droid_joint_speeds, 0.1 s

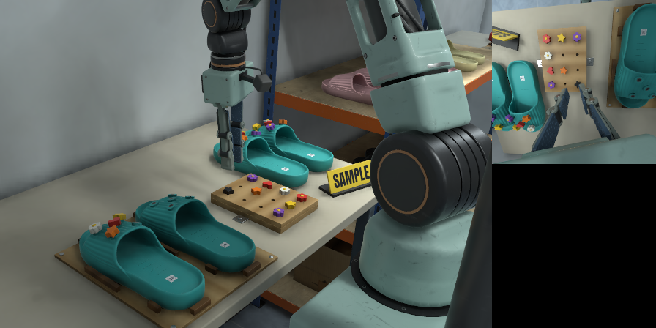R joints 17 28 -2 103 -5 50 -30, 481 -175 98, -3 -7 -100, -25 97 -6, 26. Torso joints 308. Base. Camera -152 570 535, 57 -71 -42, -77 -64 5

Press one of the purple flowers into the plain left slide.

[0.54, 0.27, 0.11, -0.25, 0.21, -0.08, -0.77, 0.81, 0.000, 0.000, 0.000, 0.00]
